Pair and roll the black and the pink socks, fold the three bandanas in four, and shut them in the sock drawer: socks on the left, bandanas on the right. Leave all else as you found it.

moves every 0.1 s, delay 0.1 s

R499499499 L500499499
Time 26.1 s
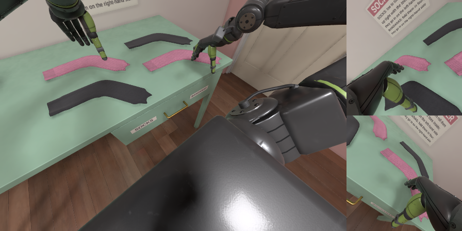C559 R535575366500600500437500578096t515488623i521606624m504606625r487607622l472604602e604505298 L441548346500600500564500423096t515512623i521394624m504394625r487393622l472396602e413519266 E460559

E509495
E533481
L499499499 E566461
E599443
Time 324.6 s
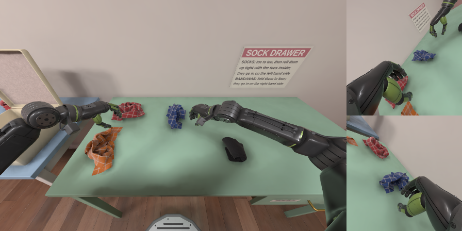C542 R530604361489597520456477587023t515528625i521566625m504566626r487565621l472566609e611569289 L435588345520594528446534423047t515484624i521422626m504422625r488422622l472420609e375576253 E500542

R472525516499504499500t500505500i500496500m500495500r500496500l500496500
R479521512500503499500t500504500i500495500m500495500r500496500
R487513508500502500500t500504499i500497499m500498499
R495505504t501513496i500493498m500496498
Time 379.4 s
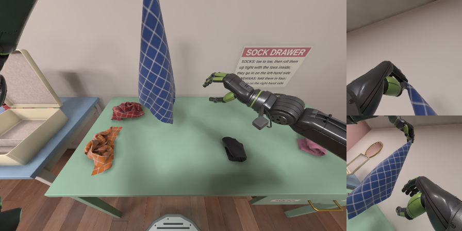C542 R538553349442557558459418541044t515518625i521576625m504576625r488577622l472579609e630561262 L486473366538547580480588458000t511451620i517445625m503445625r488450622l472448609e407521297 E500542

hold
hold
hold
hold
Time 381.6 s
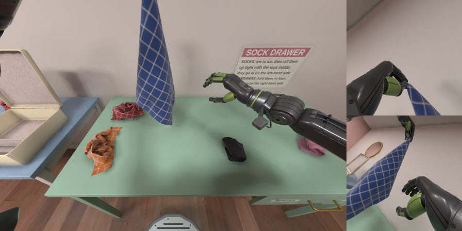C542 R538553349442557558459418541044t515518625i521576625m504576625r488577622l472579609e630561262 L485475363511558581494582442000t512451620i517444625m503445625r488450622l472448610e416509295 E500542

L499500495495488501500
L499500495495488500500
L498500495495488499500
L498500495495488499500
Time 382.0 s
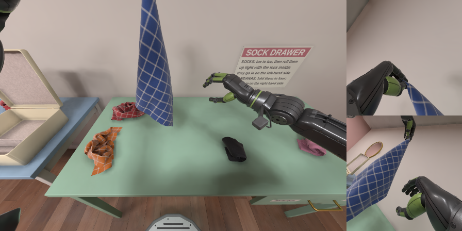C542 R538553349442557558460418541044t515518625i521576625m504576625r488577622l472579609e630561262 L484476361493565576506576436000t512450620i517444626m503445625r488451622l473449609e424504295 E500542

L498500495495488499500
L499500496495488498500
L498500496495487498500
L498500496495487498500e520489495
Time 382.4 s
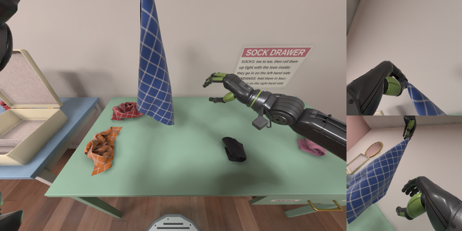C542 R538553349442557558459418541044t515518625i521576625m504576625r488577622l472579609e630561262 L484476359483570569518572433000t512450620i517444626m503445625r488451622l473449609e433499294 E500542

L499501496495488498500e519487492
L498500495496488498500e519487490
L498500495496488498500e521488489
L498500496495488498500e523489489
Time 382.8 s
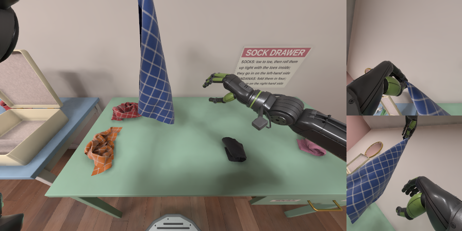C542 R538554349442557558460418541044t515518625i521576625m504576625r488577622l472579609e630562262 L483478358473575560533566432000t512450620i517443626m503445625r488451622l473449609e441494291 E500542

L498500496495488498500e523490490
L498500497496491499500e518493492
L498500498498494499500
hold
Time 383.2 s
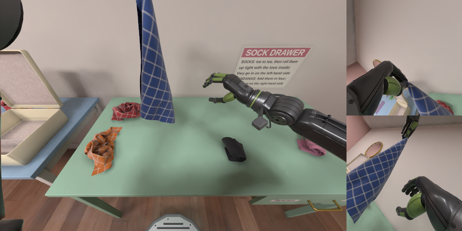C542 R538554349442557558460418541044t515518625i521576625m504576625r488577622l472579609e630562262 L482478356465580548547560435000t512450620i517443626m503445625r488451622l473449609e449490287 E500542

hold
L498499498
hold
hold
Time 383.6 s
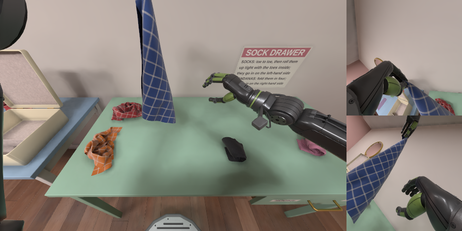C542 R538554349442557558459418541044t515518625i521576625m504576625r488577622l472579609e630562262 L482478356464581547549559436000t512450620i517443626m503445625r488451622l473449609e451490286 E500542

hold
hold
hold
hold
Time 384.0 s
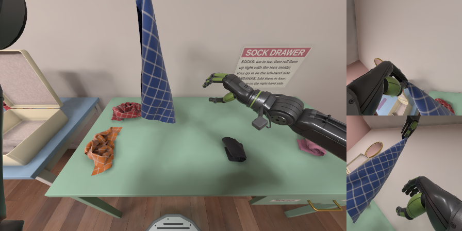C542 R538554349442557558459418541044t515518625i521576625m504576625r488577622l472579609e630562262 L482478356464581547549559436000t512450620i517443626m503445625r488451622l473449609e451490286 E500542

hold
hold
hold
hold
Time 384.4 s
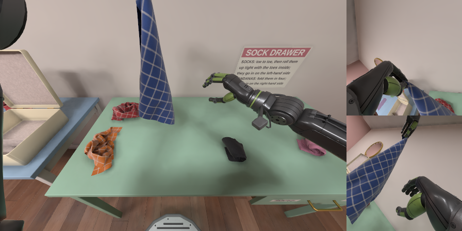C542 R538554349442557558459418541044t515518625i521576625m504576625r488577622l472579609e630562262 L482478356464581547549559436000t512450620i517443626m503445625r488451622l473449609e451490286 E500542

hold
hold
hold
hold
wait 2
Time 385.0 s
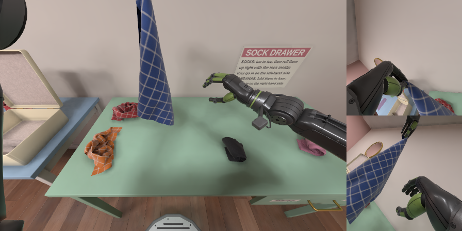C542 R538554349442557558459418541044t515518625i521576625m504576625r488577622l472579609e630562262 L482478356464581547549559436000t512450620i517443626m503445625r488451622l473449609e451490286 E500542

hold
hold
hold
hold
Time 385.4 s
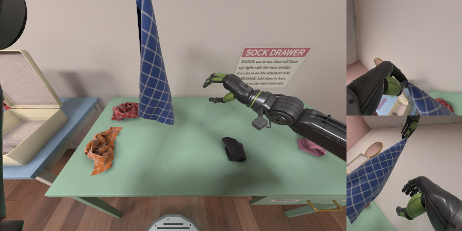C542 R538554349442557558459418541044t515518625i521576625m504576625r488577622l472579609e630562262 L482478356464581547549559436000t512450620i517443626m503445625r488451622l473449609e451490286 E500542

hold
hold
hold
hold
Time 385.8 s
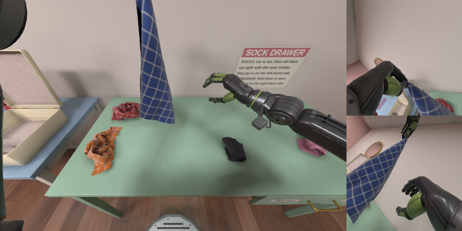C542 R538554349442557558459418541044t515518625i521576625m504576625r488577622l472579609e630562262 L482478356464581547549559436000t512450620i517443626m503445625r488451622l473449609e451490286 E500542

hold
hold
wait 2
R499499499 L499499499501502500500
R499500499500499500500 L499499498502505501500
